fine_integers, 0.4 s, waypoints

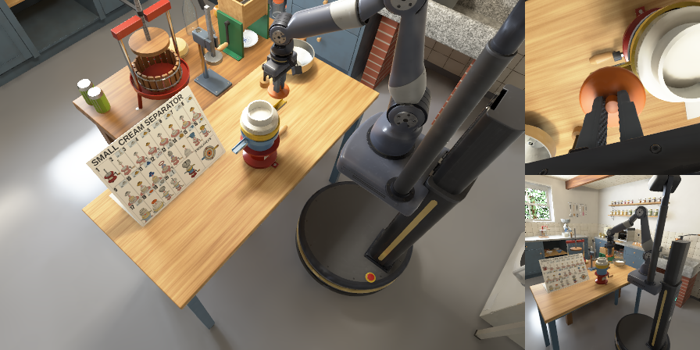R 446 139 288, 1 0 -100, 2 100 0, 15. Base. Camera -66 838 1155, 33 -39 -86, -76 -65 1
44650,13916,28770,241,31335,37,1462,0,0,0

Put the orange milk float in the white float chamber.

44212,22352,32137,227,31397,95,0,-4,8,0
